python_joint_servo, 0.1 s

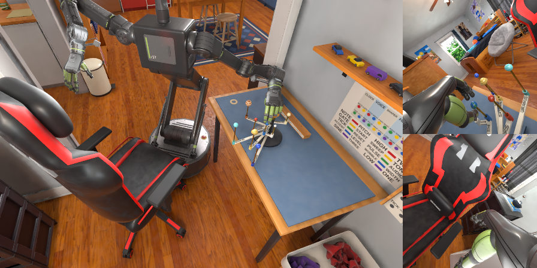R joints -1 120 8 136 83 -50 61, 379 -289 989, 0 0 -100, 100 0 0, 96, tips 15 -12 123, 21 106 124, 4 106 125, -13 107 122, -28 104 102. L joints -40 37 73 110 87 -61 -33, 273 599 896, 42 7 -90, -90 -6 -43, 28, tips 15 -25 124, 24 -68 126, 6 -68 125, -10 -40 64, -22 -39 58. Torso joints 339. Base. Camera 1065 530 1604, -64 -21 -74, -30 95 -1
right.servo_j([-0.011, 2.099, 0.144, 2.379, 1.453, -0.876, 1.069])
right.gripper.move(0.096)
right.move_thumb(0.015, -0.012, 0.123)
right.move_index(0.021, 0.106, 0.124)
right.move_middle(0.004, 0.106, 0.125)
right.move_ring(-0.013, 0.107, 0.122)
right.move_little(-0.028, 0.104, 0.102)
left.servo_j([-0.700, 0.643, 1.282, 1.916, 1.512, -1.068, -0.569])
left.gripper.move(0.028)
left.move_thumb(0.015, -0.025, 0.124)
left.move_index(0.024, -0.068, 0.126)
left.move_middle(0.006, -0.068, 0.125)
left.move_ring(-0.010, -0.040, 0.064)
left.move_little(-0.022, -0.039, 0.058)
torso.move(0.339)
base.move(0.000, 0.000, 0.000)

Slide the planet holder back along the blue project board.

right.servo_j([-0.010, 2.099, 0.143, 2.379, 1.453, -0.877, 1.069])
left.servo_j([-0.744, 0.613, 1.392, 1.976, 1.536, -1.125, -0.523])
left.gripper.move(0.027)
left.move_thumb(0.015, -0.026, 0.124)
left.move_ring(-0.010, -0.040, 0.066)
left.move_little(-0.021, -0.039, 0.059)
